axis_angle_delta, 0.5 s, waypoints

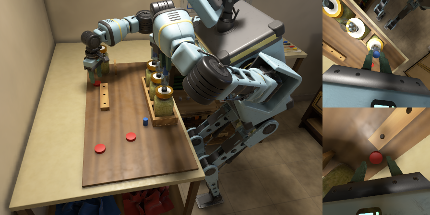R 666 -244 55, 0 1 -100, 51 86 1, 57. L 379 67 284, -14 -8 -99, -50 87 0, 20. Base. Camera 595 833 735, -20 -74 -64, -97 22 5

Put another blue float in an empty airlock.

right position: 0.0 0.0 0.0
left position: 0.1 0.0 -2.3; rotation: 0.34 -0.17 -0.92 0.1; gripper: 1.4
base: 0.0 0.0 0.0
